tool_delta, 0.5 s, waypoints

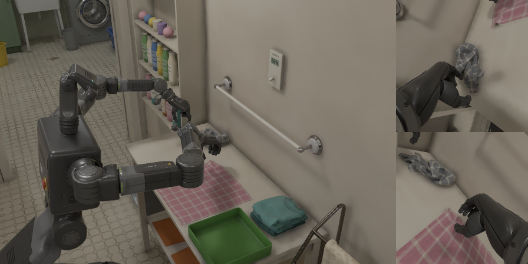R 17 1018 1544, 10 99 11, 66 -14 74, 30, tips 16 24 124, 21 69 126, 4 70 126, -13 70 122, -28 72 109. L -104 1012 1846, 4 99 13, -97 0 24, 31, tips 16 -14 124, 16 -77 125, 6 -44 73, -10 -41 65, -21 -39 59. Base. Camera 1841, -1 50 86, 100 2 0

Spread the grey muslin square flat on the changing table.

R500451480490503486499t500500500i500500500m500500500r500500500l500499500 L493489511507495539491t500493500i500507500m500500502r500501501l501500501 B500500500
